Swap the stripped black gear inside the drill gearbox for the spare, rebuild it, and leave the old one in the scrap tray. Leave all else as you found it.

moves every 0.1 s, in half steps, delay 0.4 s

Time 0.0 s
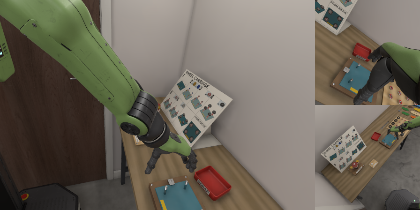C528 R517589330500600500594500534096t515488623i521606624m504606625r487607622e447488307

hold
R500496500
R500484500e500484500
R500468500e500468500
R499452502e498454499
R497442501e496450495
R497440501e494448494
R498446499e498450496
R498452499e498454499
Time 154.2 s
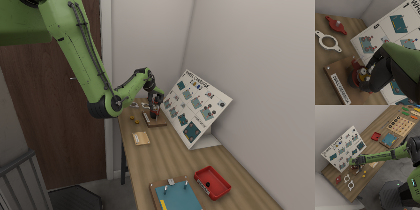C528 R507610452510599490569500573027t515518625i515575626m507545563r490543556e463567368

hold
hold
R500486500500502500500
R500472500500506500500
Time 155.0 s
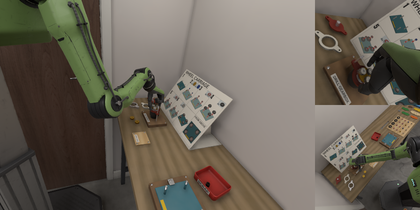C528 R507609452510599490569500572035t515512624i515581626m507543574r490540566e463567368

R501484498509522508500
R501484498509520508500
R501484498509518505500
R501486498505514503500
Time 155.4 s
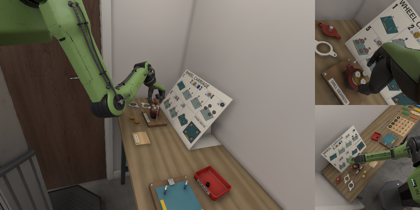C528 R507603452506600493576500565035t515512624i515581626m507543574r490540566e465566369

R500492500
hold
R500500500500500500500
R500500500
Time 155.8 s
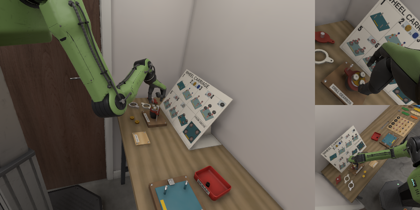C528 R507600452501600499585500553035t515512624i515581626m507543574r490540566e466565369

hold
Rt500498500i501504500m499500504
Rt500490501i503512501m499504523
Rt500482500i505519500m498527543
Rt501479498i506519498m500552544
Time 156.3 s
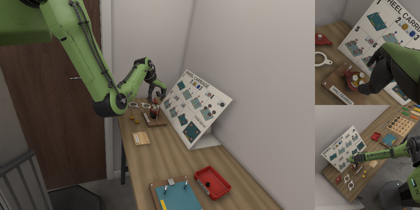C528 R507599452500600500587500550035t515512624i515581626m507543574r490540566e467565369

Ri506512498m499555526
Rm502535506
Rm501516499
hold
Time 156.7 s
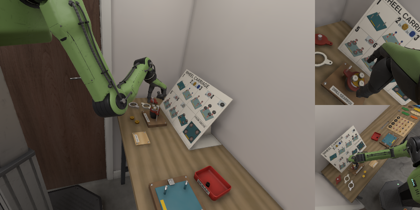C528 R507599452500600500587500550064t515499625i519598626m504557610r490540566e467565369

Rm501503500
hold
hold
hold
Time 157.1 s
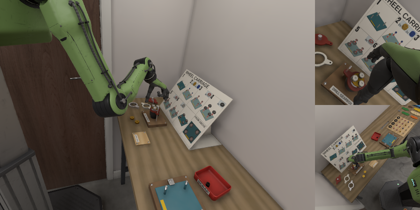C528 R507599452500600500587500550096t515489623i524606624m506604625r490540566e467565369

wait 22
R490498513500494500500t500510501i500491501m500494500
R479498527500486500500t500517501i500484501m500487500
R467496548500478500500t499516501i500485501m500487500
R457498560503470499500t499507500i500495500m500488500
R448506567503466499500t500503500i500496500m500495500
R443518568500464500500t500503500i500499500m500500501
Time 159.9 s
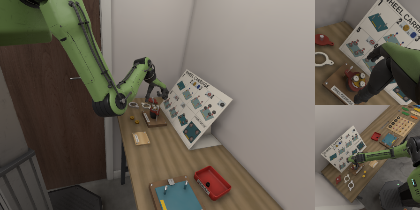C528 R506598453500600500585500552092t516494624i524600625m506602625r490540566e466566369

R439536566499464502500t500501500i500498500m500498500
R440550562500466500500i500499500
R441556556500470500500
R444552551500472500500m500499500
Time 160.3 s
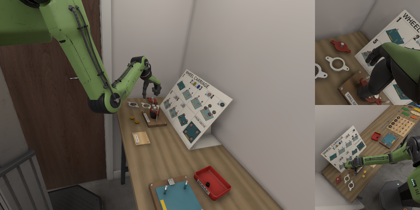C528 R497599465500600501572499569068t515506624i524589625m506589625r490540566e460568378

R454540538500480500500
R467528524500486500500
R483514513
hold
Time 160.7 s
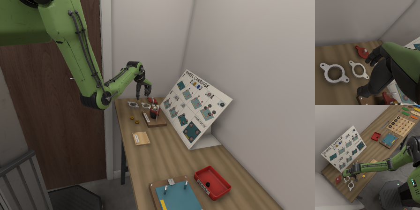C528 R485609477500600500554500584066t515507624i524588625m506588625r490540566e449571387

hold
hold
R484508507500494500500
R470518512500490500500
